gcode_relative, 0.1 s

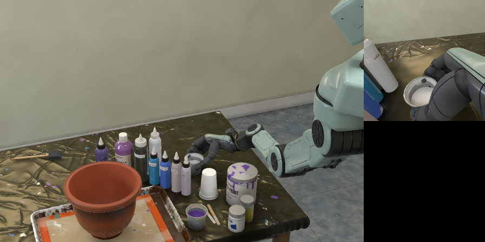R 654 -444 50, 51 57 -64, 75 -67 0, 56, tips 20 18 149, 27 94 150, 5 93 150, -16 88 145. Camera -94 1270 1344, 36 -78 -51, -91 -42 0

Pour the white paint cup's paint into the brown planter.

G91 G1 X0.2 Y0.6 Z8.1 A0.0 B0.0 C0.0 S42.0
